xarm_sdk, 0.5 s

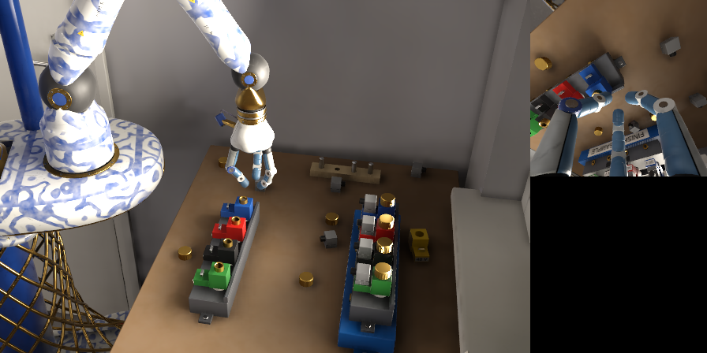R 422 -78 940, 1 -2 -100, 98 20 1, 23, tips 0 -19 146, 17 10 147, -17 10 147. Base. Camera 301 -1218 1758, 10 81 -58, 99 -13 0
arm.set_servo_cartesian([422.1, -78.4, 939.8, 179.4, 1.3, 101.6])
arm.set_gripper_position(138)
arm.move_thumb(0.0, -19.4, 146.3)
arm.move_index(17.0, 9.9, 146.6)
arm.move_middle(-17.2, 9.5, 147.0)
base.move(0.0, 0.0, 0.0)

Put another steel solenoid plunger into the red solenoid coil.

arm.set_servo_cartesian([525.3, 16.7, 928.4, 179.6, 0.4, 101.6])
arm.set_gripper_position(136)
arm.move_index(17.1, 10.1, 146.5)
arm.move_middle(-17.2, 9.7, 147.0)
base.move(0.0, 0.1, 0.0)
